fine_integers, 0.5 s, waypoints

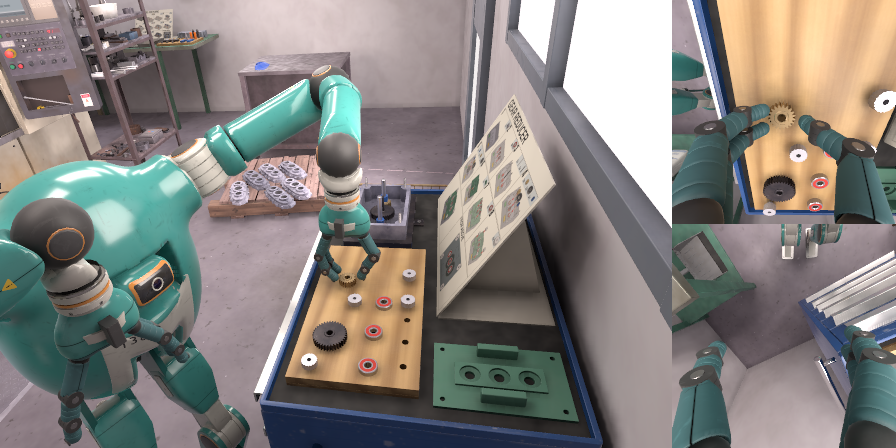R 367 -149 1073, 0 0 -100, 0 100 0, 126, tips 0 -75 146, 12 74 147, -12 74 147. L 420 255 1009, -1 0 -100, 92 39 0, 32, tips 0 25 145, 12 -24 147, -12 -24 147. Base. Camera 842 -281 1534, -54 66 -52, 80 59 -8
36725,-14946,107311,1,31399,3,12610,0,-7490,14558,1152,7365,14673,-1151,7365,14673,41958,25537,100854,-17337,-26143,32,3171,0,2498,14537,1151,-2374,14675,-1152,-2394,14668,0,0,0

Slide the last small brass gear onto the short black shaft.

36705,-14939,107333,-2,31394,4,12610,0,-7487,14560,1151,7360,14675,-1152,7360,14675,41960,25535,99954,-17332,-26170,39,2392,0,2047,14538,1152,-1874,14675,-1152,-1944,14668,5,3,0
